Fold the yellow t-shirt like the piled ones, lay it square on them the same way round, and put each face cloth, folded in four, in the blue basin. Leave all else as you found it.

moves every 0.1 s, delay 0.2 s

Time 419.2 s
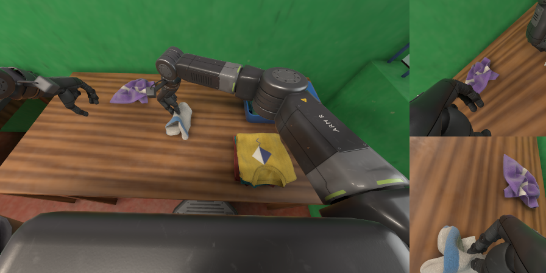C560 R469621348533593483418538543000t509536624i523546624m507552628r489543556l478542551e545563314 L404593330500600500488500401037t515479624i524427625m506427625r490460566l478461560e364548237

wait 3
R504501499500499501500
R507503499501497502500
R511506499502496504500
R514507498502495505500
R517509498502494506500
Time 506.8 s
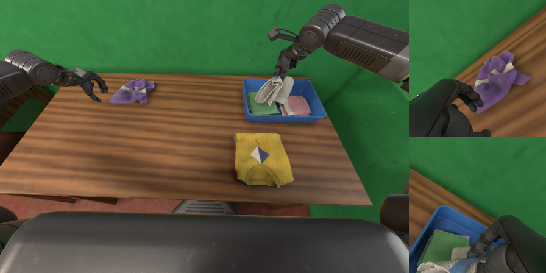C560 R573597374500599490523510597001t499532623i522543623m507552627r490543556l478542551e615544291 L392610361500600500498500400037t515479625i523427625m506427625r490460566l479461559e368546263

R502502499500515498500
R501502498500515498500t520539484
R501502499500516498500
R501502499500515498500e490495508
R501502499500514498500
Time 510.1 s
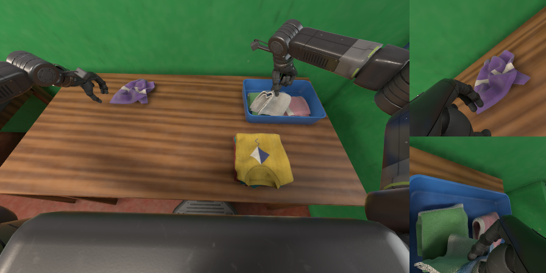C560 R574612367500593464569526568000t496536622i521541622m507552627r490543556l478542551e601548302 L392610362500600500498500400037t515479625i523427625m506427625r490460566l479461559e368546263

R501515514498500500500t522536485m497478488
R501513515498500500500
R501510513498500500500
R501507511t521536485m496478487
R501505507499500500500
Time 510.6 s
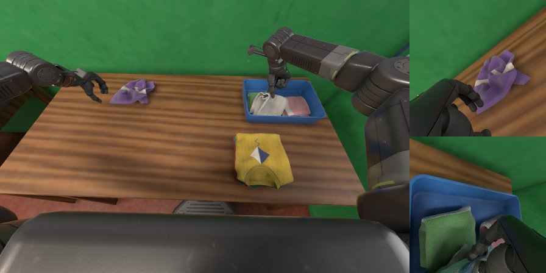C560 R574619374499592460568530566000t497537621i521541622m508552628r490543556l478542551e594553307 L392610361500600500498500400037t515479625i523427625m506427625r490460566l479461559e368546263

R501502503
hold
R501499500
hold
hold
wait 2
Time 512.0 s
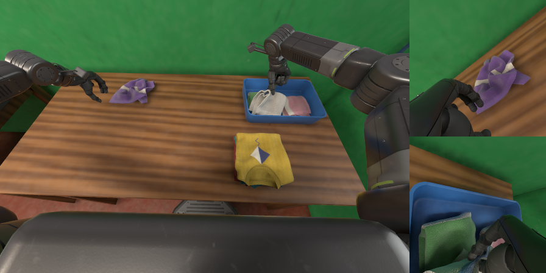C560 R574614375500594465564527572000t497539621i521541622m508553628r490543556l478542551e598548304 L392610361500600500498500400037t515479625i523427625m506427625r490460566l479461559e368546262

R503477495509487504500
R503483496507486504500
R503488497505485503500m495476485
R503489498503483503500
R504490498502483503500t520532486
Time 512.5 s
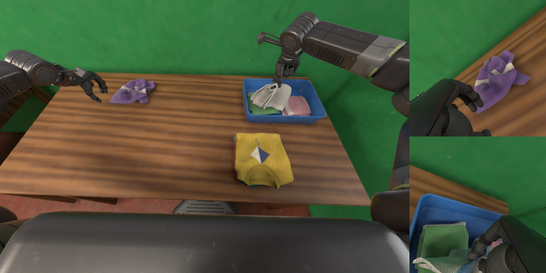C560 R575604374500598480546518587000t498540621i522541622m508554629r490543556l478542551e610545296 L392610361500600500498500400037t515479625i523427625m506427625r490460566l479461559e368546263

R505491498502483503500
R505492497503483503500e513498487
R505492498503482503500
R504492498503483503500
R504493498502483502500
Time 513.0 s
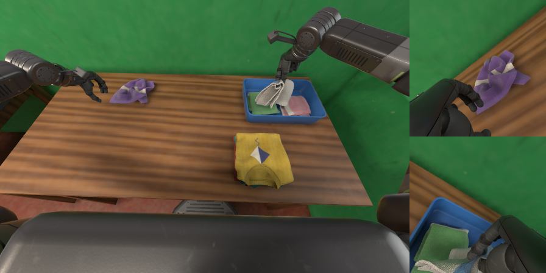C560 R577600374501599484518515597000t499540621i522542622m508554629r490543556l478542551e616545290 L392610361500600500498500400037t515479625i523427625m506427625r490460566l479461559e368546263

R505495498502483502500
R505495498503483503500
R505495498503483503500
R506495498503483503500
R505497498502483503500
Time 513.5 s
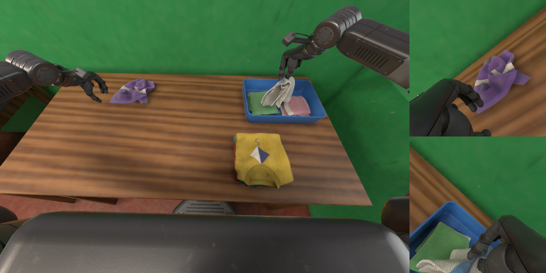C560 R579597374501599488491512599000t499540621i522542623m508554629r490543556l478542551e619546286 L392610361500600500498500400037t515479625i523427625m506427625r490460566l479461559e368546263

R506498498502483502500
R504498498502482502500
R505498498502482502500
R505499498502483501500
R505499498501483501500
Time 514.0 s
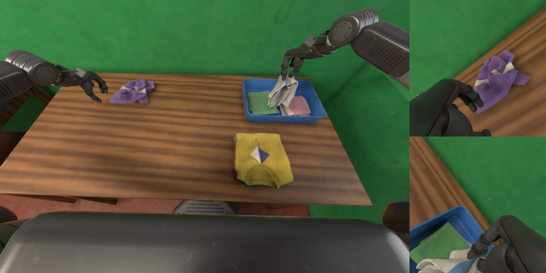C560 R581596374500600492462507592000t500540622i522543623m508555629r490543556l478542551e622549284 L392610362500600500498500400037t515479625i523427625m506427625r490460566l479461559e368546263

R505499498501482501500e497501505
R504499498501482501500
R504499499501482500500
R504499498501482500500
R504499498501482501500
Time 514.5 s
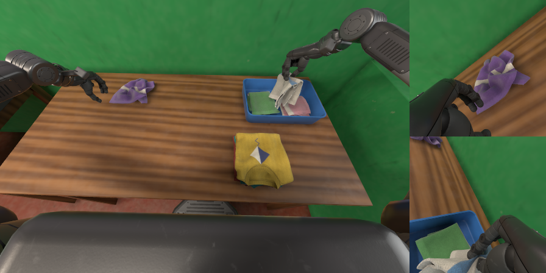C560 R583596373500600495435504576000t501539622i522543623m508555629r490543556l478542551e621551285 L392610361500600500498500400037t515479625i523427625m506427625r490460566l479461559e368546263

R505499498501483501500
R505500498501483501500
R505499499501482500500
R505500499501482500500
R504500499501482500500
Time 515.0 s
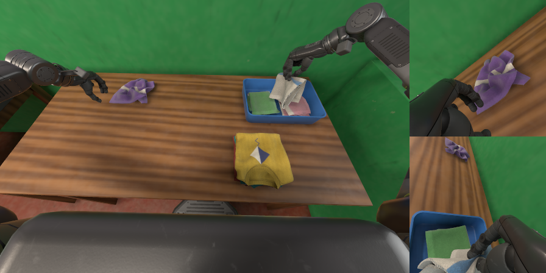C560 R585596373500600497415502553000t502539622i522543623m508555629r490543556l478542551e617553289 L392610361500600500498500400037t515479625i523427625m506427625r490460566l479461559e368546263

R505500498501483501500
R505499498501483501500
R505500498501483500500
R505500498501482500500
R505500498500483500500
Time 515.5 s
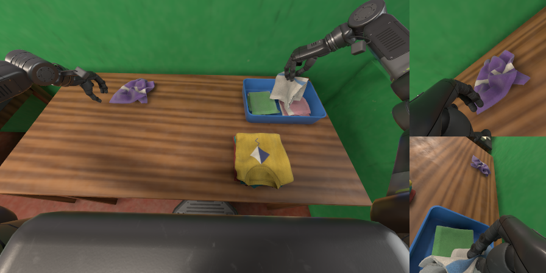C560 R588597373500600499403501526000t502539622i523544623m508555629r490543556l478542551e611553295 L392610361500600500498500400037t515479625i523427625m506427625r490460566l479461559e368546263

R504500499500485500500
R503500499500489500500
R503500499501492500500
hold
R501499498500498500500
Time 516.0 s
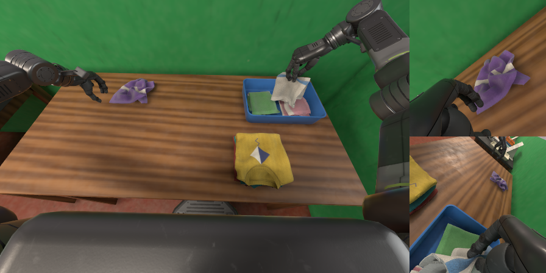C560 R589597373500600499400500502000t503539622i523544624m508555629r490543556l478542551e602552301 L392610361500600500498500400037t515479625i523427625m506427625r490460566l479461559e368546263

hold
hold
hold
hold
hold
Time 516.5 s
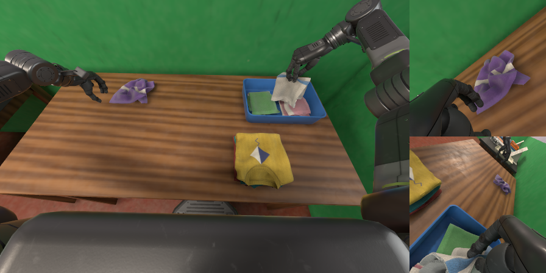C560 R590597373500600500400500499000t503539622i523544624m508555629r490543556l478542551e601552302 L392610361500600500498500400037t515479625i523427625m506427625r490460566l479461559e368546263

hold
hold
hold
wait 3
R502499499501502499500
R503499499501505498500
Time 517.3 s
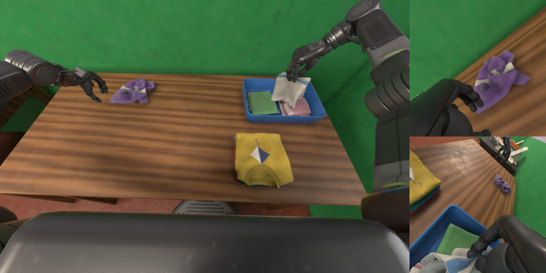C560 R590597373500600500400500499000t503539622i523544624m508555629r490543556l478542551e601552302 L392610361500600500498500400037t515479625i523427625m506427625r490460566l479461559e368546263

R504499499502509498500e518497488
R504499500503511497500e520498485
R505499500503514496500
R504500500503515496500
R504500500504516496500
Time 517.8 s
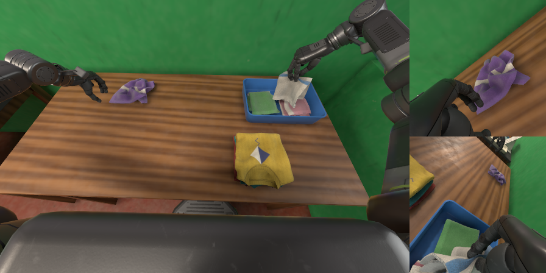C560 R592597373505600503401505515000t502539622i523544623m508555629r490543556l478542551e610552296 L392610361500600500498500400037t515479625i523427625m506427625r490460566l479461559e368546263

R503501500504516495500
R503501500504516495500
R502501500504516495500
R501501500504515494500
R499502500505514493500
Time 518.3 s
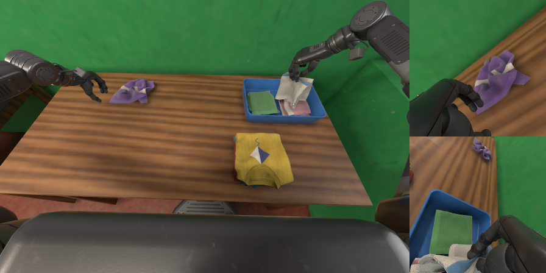C560 R593598374515599506410511542000t501539622i522543623m508555629r490543556l478542551e618552288 L392610361500600500498500400037t515479625i523427625m506427625r490460566l479461559e368546263

R498504499506514492500
R497506499507513491500e508494490
R496507499507513491500
R495508500506512491500
R493509499504509492500
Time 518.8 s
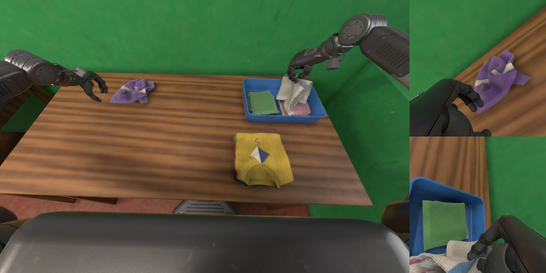C560 R593601374530595510424517563000t500540622i522541622m508554629r490543556l478542551e622550283 L392610361500600500498500400037t515479625i523427625m506427625r490460566l479461559e368546263

R489509500503505492500
R484510500502503493500
R481511500501501494500
R481511499499500496500
R482511499
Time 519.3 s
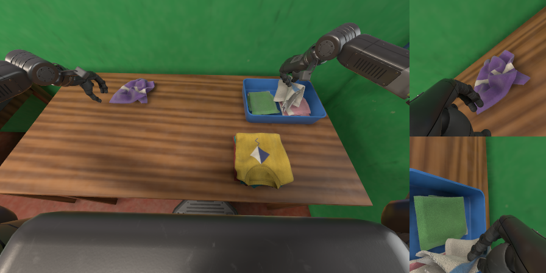C560 R587606375543590511433523571000t499540621i521540622m508554628r490543556l478542551e620550285 L392610361500600500498500400037t515479625i523427625m506427625r490460566l479461559e368546263

R483511499499501498500
R484512499
R484512500499500499500
R485512500499500499500
R486512500499501499500
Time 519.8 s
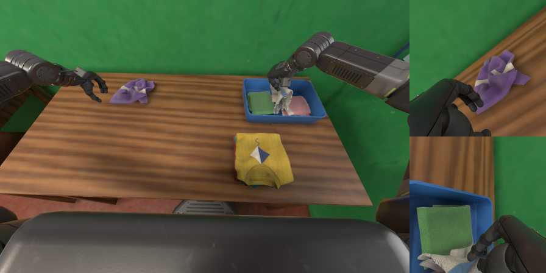C560 R579612375545589510434526571000t499540621i521540622m508554628r490543556l478542551e616552290 L392610361500600500498500400037t515479625i523427625m506427625r490460566l479461559e368546263

R488511499499501499500e491501509
R491508499
R494505499
R497503499
hold
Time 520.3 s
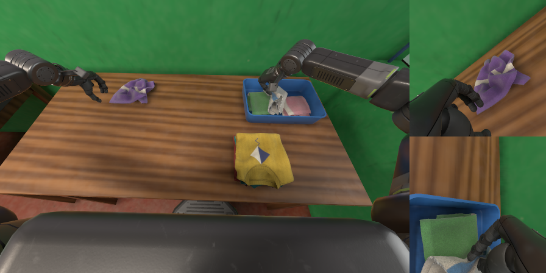C560 R573617375547588508435528571000t500540621i521540622m508554628r490543556l478542551e613553293 L392610361500600500498500400037t515479625i523427625m506427625r490460566l479461559e368546263

hold
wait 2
R499500500499500499500
R496502500
R493505500
R491508501499501500500
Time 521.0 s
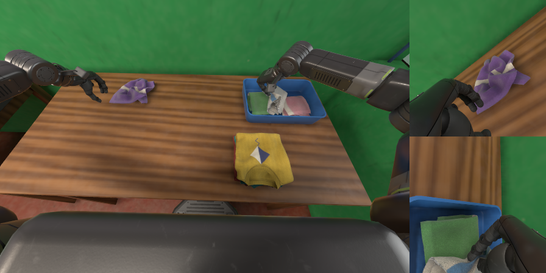C560 R572618375547588507435529570000t500540621i521540622m508554628r490543556l478542551e611554295 L392610361500600500498500400037t515479625i523427625m506427625r490460566l479461559e368546263

R489509501
R488509501499501501500
R488509501499500502500
R489507502499500503500
R491505501
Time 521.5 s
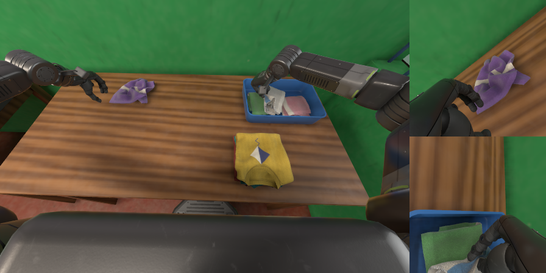C560 R566623376546589505436529571000t500540621i521540622m508554628r490543556l478542551e608556298 L392610361500600500498500400037t515479625i523427625m506427625r490460566l479461559e368546263

R494503500500501502500
hold
R500500499
hold
hold
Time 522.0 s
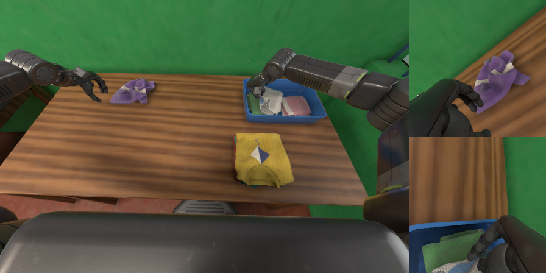C560 R563625376544590504435528571000t500540621i521540622m508554628r490543556l478542551e606558299 L392610361500600500498500400037t515479625i523427625m506427625r490460566l479461559e368546263

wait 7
R501497499500500504500t518529488i497493496m496478487r499500501
R501496499500500507500t516513496i501506501m498493493r500498502l500500502
R501496499500500506500t515491502i503523504m499513499r500498506l500499503
Rt516481503i502528503m499514497l501498507
Rt516479503m498516497
Ri499516500m498510498r500500502
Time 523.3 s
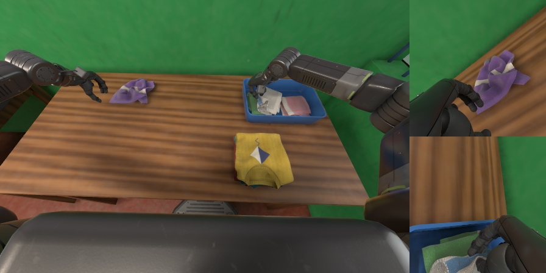C560 R563624376537593504434524571013t511533623i524559625m507564627r490541561l478540554e608558297 L392610361500600500498500400037t515479625i523427625m506427625r490460566l479461559e368546263

Rt501496500i500506500m499504499r500500502l500500502
Rr500500502
Rt498502500i500499500m501499500r500500502
Rr500500502
Rr500500502
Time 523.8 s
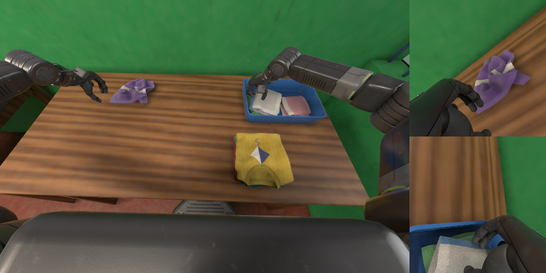C560 R563624376538593504434524571036t516521624i524572625m506572625r490540564l478540559e608558297 L392610361500600500498500400037t515479625i523427625m506427625r490460566l479461559e368546263

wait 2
R500496499500500501500
R500493499500500502500
R499488499500500503500
R499485498499500504500
R499481497499501505500
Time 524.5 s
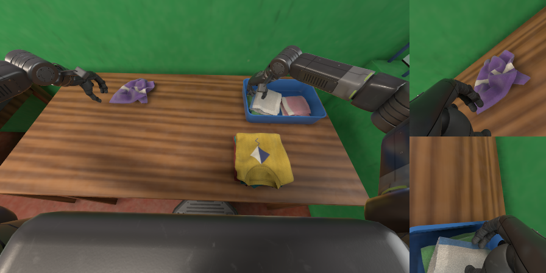C560 R562622376536593504433522571035t515522624i524572625m507572625r490540566l479540559e608558297 L392610361500600500498500400037t515479625i523427625m506427625r490460566l479461559e368546263

R500480496499502507500
R501479496499503507500e508492493
R502480495499504507500e508492493
R502481495499504507500e508493493
R502483495499503507500
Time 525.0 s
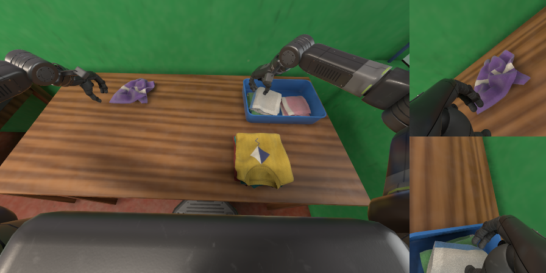C560 R562613375526597501434517573035t515522624i524572625m507572625r490540566l479540559e611554295 L392610361500600500498500400037t515479625i523427625m506427625r490460566l479461559e368546263

R501487496500502506500
R501489497500502504500
hold
hold
R500499499
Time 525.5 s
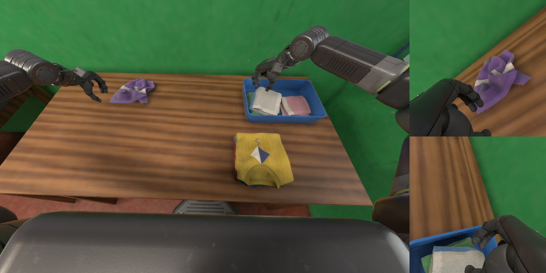C560 R562607373518598500436512576035t515522624i524572625m507572625r490540566l479540559e614553292 L392610361500600500498500400037t515479625i523427625m506427625r490460566l479461559e368546263

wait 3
L502499499 B500501500
R501499499 L503499499 B500502500
L504499499 B500503500
L504499499 B500504500
L505498499 B500505500
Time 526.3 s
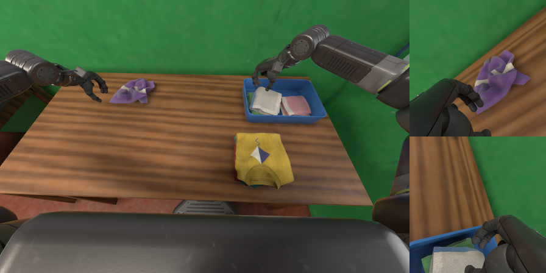C560 R562607373518598500436512576035t515522624i524572625m507572625r490540566l479540559e614553292 L392610361500600500498500400037t515479625i523427625m506427625r490460566l479461559e368546263

L506498499 B500505500
L508498499 B500506500
L509499498 B500507500
L509499498 B500508500
L509499499 B500508500
